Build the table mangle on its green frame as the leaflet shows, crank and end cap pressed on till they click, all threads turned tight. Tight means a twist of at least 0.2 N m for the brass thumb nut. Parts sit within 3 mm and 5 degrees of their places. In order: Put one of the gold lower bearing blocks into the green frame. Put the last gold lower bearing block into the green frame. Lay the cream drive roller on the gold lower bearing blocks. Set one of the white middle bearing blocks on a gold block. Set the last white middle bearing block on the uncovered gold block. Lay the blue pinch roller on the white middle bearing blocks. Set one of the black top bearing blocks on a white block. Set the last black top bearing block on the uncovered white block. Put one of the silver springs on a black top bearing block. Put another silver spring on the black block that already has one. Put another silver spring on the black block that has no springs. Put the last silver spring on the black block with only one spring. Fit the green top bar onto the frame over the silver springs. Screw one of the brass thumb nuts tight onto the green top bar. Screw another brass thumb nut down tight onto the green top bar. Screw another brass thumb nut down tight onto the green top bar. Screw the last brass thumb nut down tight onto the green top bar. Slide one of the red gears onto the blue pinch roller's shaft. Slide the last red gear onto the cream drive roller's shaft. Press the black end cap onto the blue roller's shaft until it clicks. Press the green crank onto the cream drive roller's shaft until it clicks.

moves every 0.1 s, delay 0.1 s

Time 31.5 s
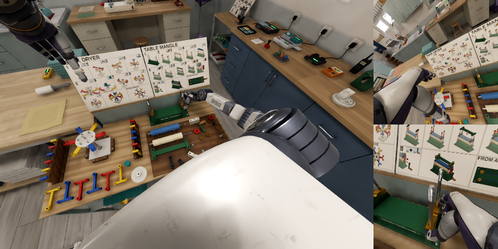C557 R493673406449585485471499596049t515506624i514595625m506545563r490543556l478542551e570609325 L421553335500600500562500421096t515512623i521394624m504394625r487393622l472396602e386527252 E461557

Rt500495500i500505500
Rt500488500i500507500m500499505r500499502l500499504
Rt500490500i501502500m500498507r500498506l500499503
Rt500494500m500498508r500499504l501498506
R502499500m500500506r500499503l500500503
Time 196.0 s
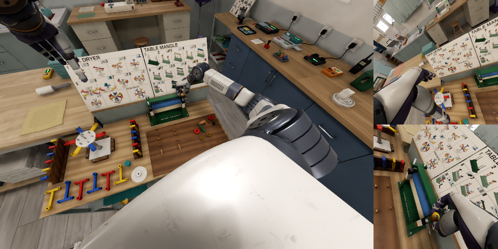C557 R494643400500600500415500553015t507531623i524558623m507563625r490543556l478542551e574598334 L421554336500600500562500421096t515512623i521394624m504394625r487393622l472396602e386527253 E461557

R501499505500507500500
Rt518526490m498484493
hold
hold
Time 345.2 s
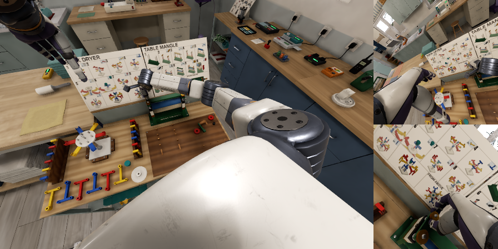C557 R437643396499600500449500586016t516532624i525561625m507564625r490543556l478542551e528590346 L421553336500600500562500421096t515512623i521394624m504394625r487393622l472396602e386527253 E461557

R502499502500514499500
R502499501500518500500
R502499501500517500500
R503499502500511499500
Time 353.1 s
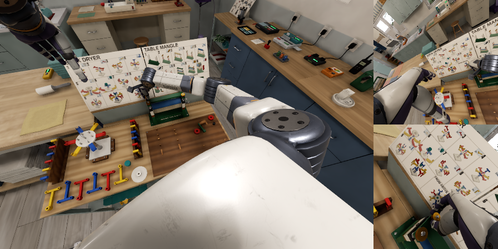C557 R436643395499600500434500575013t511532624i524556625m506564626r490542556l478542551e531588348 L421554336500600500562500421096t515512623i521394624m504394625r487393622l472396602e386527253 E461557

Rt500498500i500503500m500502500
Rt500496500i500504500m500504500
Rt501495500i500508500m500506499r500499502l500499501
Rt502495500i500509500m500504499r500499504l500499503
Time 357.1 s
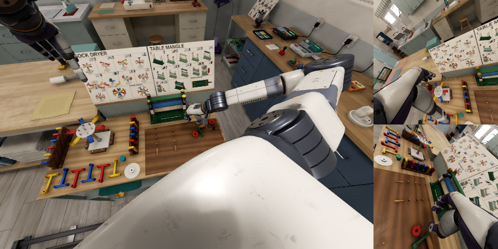C557 R508646350500600500412500547029t515525624i523568625m506568625r490540566l479539559e603558331 L421553335500600500561500421096t515512623i521394624m504394625r487393622l472396602e387527250 E461557

B477462540
B481472530
B489484517
hold
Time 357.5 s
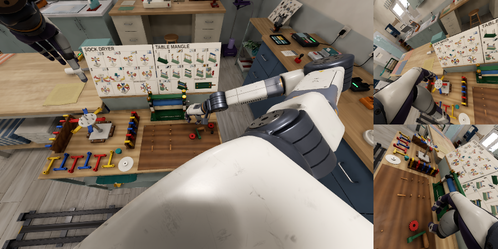C557 R508646350500600500412500547029t515525624i523568625m506568625r490540566l479539559e601558329 L421553335500600500562500421096t515512623i521394624m504394625r487393622l472396602e385527252 E461557

hold
hold
hold
hold
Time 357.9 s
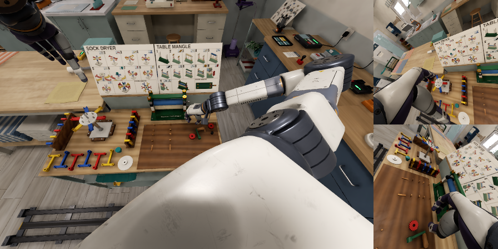C557 R509646350500600500412500547029t515525624i523568625m506568625r490540566l479539559e603558329 L421554335500600500562500421096t515512623i521394624m504394625r487393622l472396602e387527252 E461557

hold
hold
hold
hold
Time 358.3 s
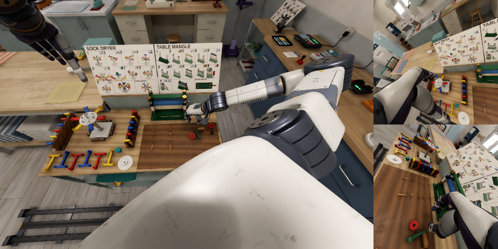C557 R508646350500600500412500547029t515525624i523568625m506568625r490540566l479539559e602558329 L421553336500600500562500421096t515512623i521394624m504394625r487393622l472396602e385527253 E461557

hold
hold
R501503500e500503500 L501503500e500503500
R501510500e500510500 L501510500e500510500
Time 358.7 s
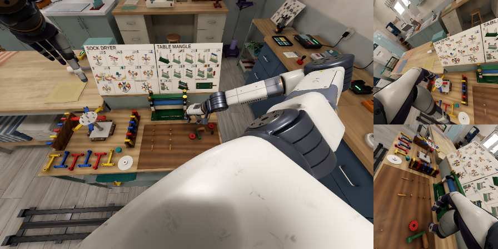C557 R509646350500600500412500547029t515525624i523568625m506568625r490540566l479539559e603558329 L421554335500600500562500421096t515512623i521394624m504394625r487393622l472396602e386527252 E461557

R500519500e500518500 L500518500e500518500
R499525500e499523500 L499525500e499523500
R499525501e499523501 L499525501e499523500
R500523500e500521500 L500523500e500522500
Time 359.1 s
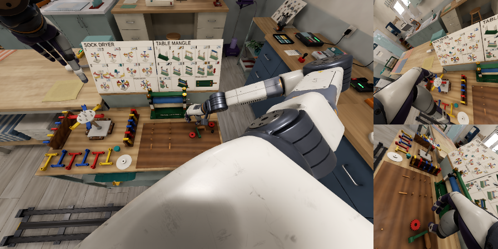C557 R508647350500600500412500547029t515525624i523568625m506568625r490540566l479539559e602559329 L421555335500600500562500421096t515512623i521394624m504394625r487393622l472396602e385528252 E461557

R500521500e500521500 L501521500e500521500
R501519499e501520500 L501519500e500519500
R500520500e500520500 L500520500e500520500
R500519500e500519500 L500519500e500520500
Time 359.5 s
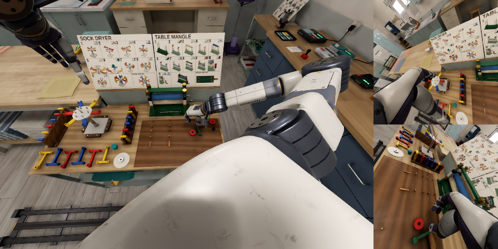C557 R509648350500600500412500547029t515525624i523568625m506568625r490540566l479539559e602559330 L421555336500600500562500421096t515512623i521394624m504394625r487393622l472396602e385528252 E461557

R500515501e501517499 L500516500e501518500
R500508500e502511499 L500508500e502511500
hold
hold
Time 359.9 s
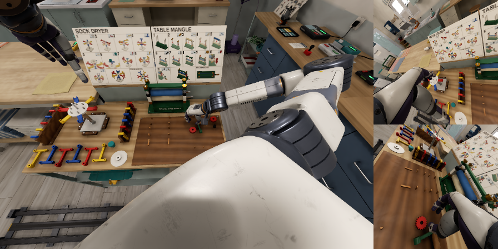C557 R509646350500600500412500547029t515525624i523568625m506568625r490540566l479539559e603558329 L421554335500600500562500421096t515512623i521394624m504394625r487393622l472396602e386527252 E461557

hold
hold
hold
hold
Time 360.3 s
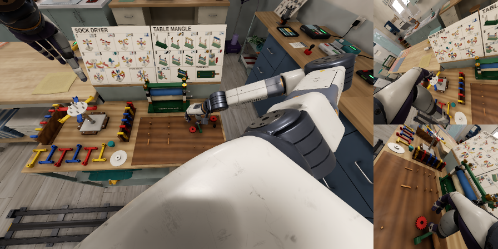C557 R509645350500600500412500547029t515525624i523568625m506568625r490540566l479539559e602557329 L421553335500600500562500421096t515512623i521394624m504394625r487393622l472396602e386527252 E461557

hold
Re501504497
hold
Re503508495
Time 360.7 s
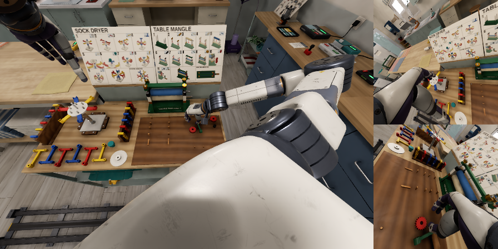C557 R509646350500600500412500547029t515525624i523568625m506568625r490540566l479539559e603559329 L421554335500600500562500421096t515512623i521394624m504394625r487393622l472396602e386527252 E461557

hold
Re503508495
Re503510494
R500501499e504511493
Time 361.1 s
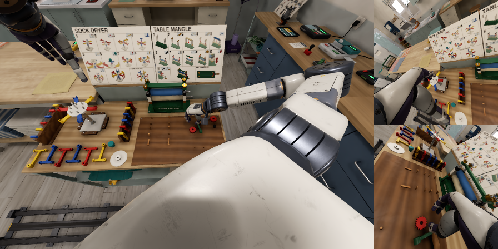C557 R509646350500600500412500547029t515525624i523568625m506568625r490540566l479539559e604562326 L421554335500600500562500421096t515512623i521394624m504394625r487393622l472396602e386527252 E461557

Re504513492
Re504516490
Re505520487
Re505524484
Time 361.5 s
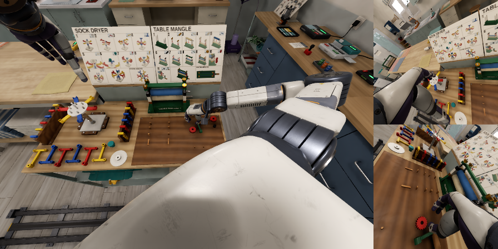C557 R509646350500600500412500547029t515525624i523568625m506568625r490540566l479539559e606569322 L421554335500600500562500421096t515512623i521394624m504394625r487393622l472396602e386527252 E461557

Re504530480
Re503534477
Re500537474
Re497540472
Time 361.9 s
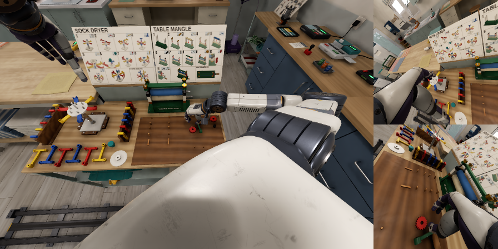C557 R509646350500600500412500547029t515525624i523568625m506568625r490540566l479539559e607582313 L421553335500600500562500421096t515512623i521394624m504394625r487393622l472396602e386527252 E461557

Re493541471
Re489542471
Re485540471
R499500500e481539471
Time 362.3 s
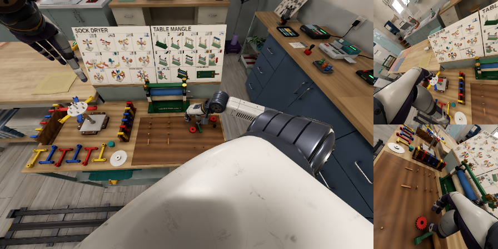C557 R509646350500600500412500548029t515525624i523568625m506568625r490540566l479539559e604595304 L421553335500600500562500421096t515512623i521394624m504394625r487393622l472396602e386527252 E461557

Re476539471
Re480529478
hold
hold
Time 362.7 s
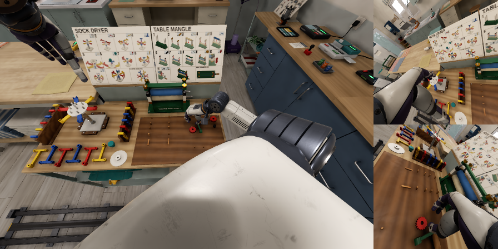C557 R509646350500600500412500548029t515525624i523568625m506568625r490540566l479539559e596610292 L421554335500600500562500421096t515512623i521394624m504394625r487393622l472396602e386527252 E461557

hold
R501508500500504500500t500491500i500510500m500510500
R501517500500509500500t500488500i500513500m500513500
R501525500500513500500
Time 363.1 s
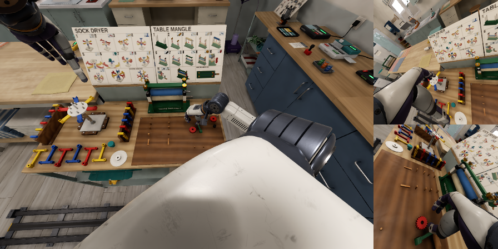C557 R509649350500600500415500553042t515518624i523576625m506576625r490540566l479539559e594613289 L421554335500600500562500421096t515512623i521394624m504394625r487393622l472396602e386527252 E461557

R502528501500515500500
R501525501500513500500
R501518501501509500500
R501510500501505500500
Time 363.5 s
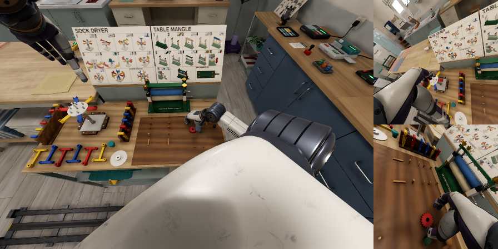C557 R509659350500600499425500566053t515513624i523581625m506581625r490540566l479539559e590617282 L421554335500600500562500421096t515512623i521394624m504394625r487393622l472396602e386527252 E461557

hold
hold
hold
R500510501
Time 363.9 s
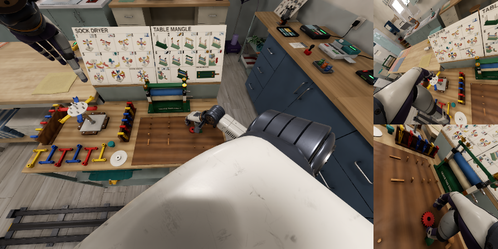C557 R510660350500600500427500568054t515513624i523581625m506581625r490540566l479539559e589619279 L421554335500600500562500421096t515512623i521394624m504394625r487393622l472396602e386527252 E461557

R501519502500501499500
R501522501e494505494
R500519500500500500500e495504494
R500512500e497503497
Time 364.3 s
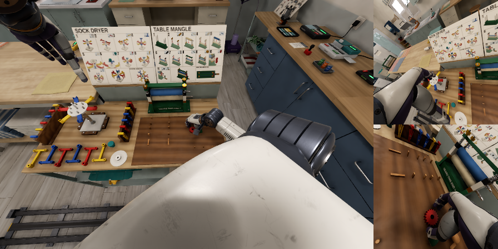C557 R510668351501600500428500569054t515513624i523581625m506581625r490540566l479539559e587620278 L421554335500600500562500421096t515512623i521394624m504394625r487393622l472396602e386527252 E461557

hold
hold
hold
Rt500506501i500495501m500496501
Ri500495500
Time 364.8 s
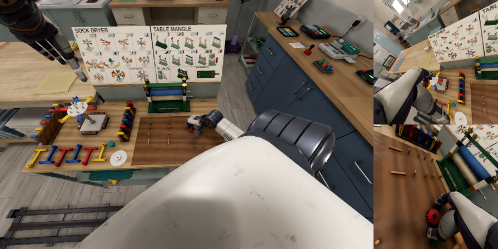C557 R510669351500600500427500569053t515513624i523581625m506581625r490540566l479539559e587620277 L421553335500600500562500421096t515512623i521394624m504394625r487393622l472396602e386527252 E461557

Ri500495500m500495500
Rt500504500i500495500m500495500
Rt500504500i500495500m500494500
Rt500504500m500495500
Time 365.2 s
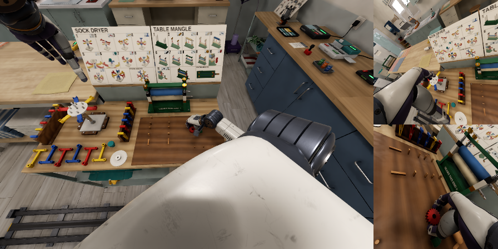C557 R510669351500600500427500569042t515519625i523575625m506576625r490540566l479539559e587620278 L421553336500600500562500421096t515512623i521394624m504394625r487393622l472396602e386527253 E461557

Rt500505500i500495500m500495500
Rt500506500i500495500m500495500
Rt500502500i500499500m500499500
Rt501510498i500497499m500497499r500500499
Rt501518496i499494499m500494498r500500497l500500497
Rt502523494i499491498m500491497
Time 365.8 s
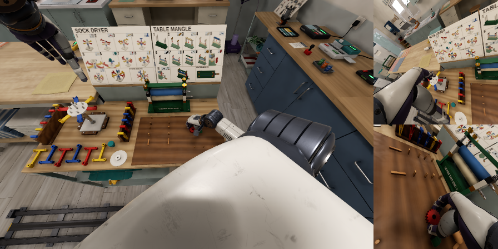C557 R510669351500600500427500569035t515521625i524571625m506571626r490540565l479539559e586620278 L421553335500600500562500421096t515512623i521394624m504394625r487393622l472396602e386527253 E461557

R500499500r500500497
R500489500t502522494i499489497m500489496r500500497l501501498
R500477502499501501500r500500497l501501498
R502473508497503506500r500500497l501501498
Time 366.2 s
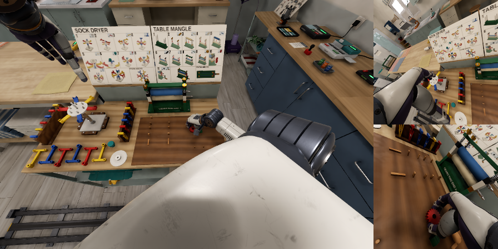C557 R510664351500600500428500569034t515522624i524571625m507571625r490540562l479540555e587620278 L421553335500600500562500421096t515512623i521394624m504394625r487393622l472396602e386527252 E461557

R503476514494505510500t501515497i499493499m499492498r500500497l500500498
R504483518492507513500l500500498
R505489520492508514500r500501497l500500498
R505492520492508515500i499492498l500501498
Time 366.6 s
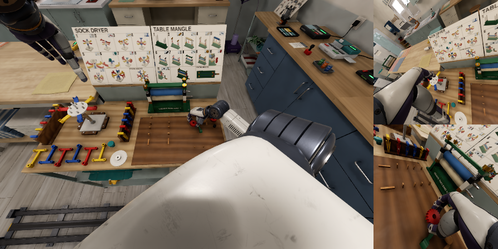C557 R511657356485598492434496575034t515522624i524571626m506571626r490540559l479540553e589618281 L421553335500600500562500421096t515512623i521394624m504394625r487393622l472396602e386527252 E461557

R505493520492508515500
R505493520492508515500
R506493520491508515500r499501499l500501499
R506493520492508515500
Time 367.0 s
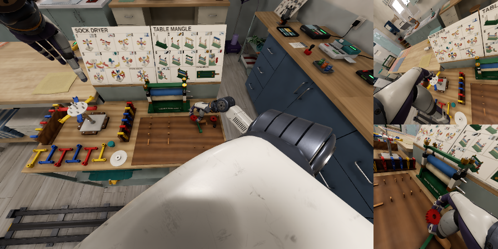C557 R512654365462591484444492583034t515522625i524571625m506571626r490541557l479541552e588618284 L421553335500600500562500421096t515512623i521394624m504394625r487393622l472396602e386527252 E461557

R505494520492508514500
R505495519492508514500r500502499
R504494519492508515500
R504494519491508515500
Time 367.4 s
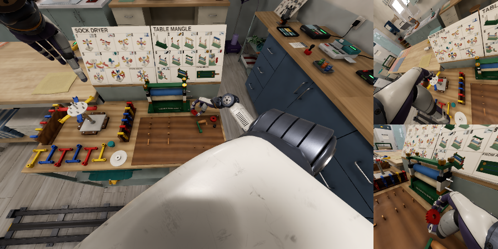C557 R514651373442579479456491589034t515522625i524571625m506571626r490542556l478542551e586620286 L421553335500600500562500421096t515512623i521394624m504394625r487393622l472396602e386527252 E461557

R505494520491508515500
R505495519492508514500
R504495518492508514500
R504494519492508515500
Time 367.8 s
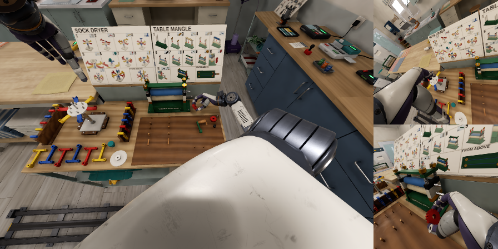C557 R515648381424561478468494595034t515522625i524571625m506571626r490543556l478542551e581622289 L421553335500600500562500421096t515512623i521394624m504394625r487393622l472396602e386527252 E461557

R505495519492508515500
R504495519492508514500
R504495518491508514500
R504495518491508515500
